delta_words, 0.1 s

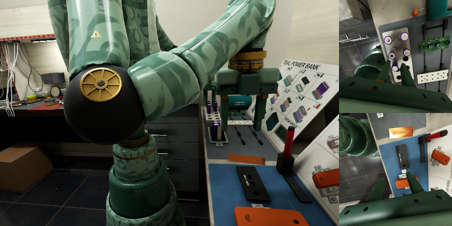R 146 163 357, 0 100 0, 99 0 -14, 57. L 190 270 874, 0 100 0, 84 0 -54, 28. Base. Camera 338, -2 33 94, 100 6 0

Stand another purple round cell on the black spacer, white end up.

R tipaway 0 L left 1 up 1 close 17 B500500500
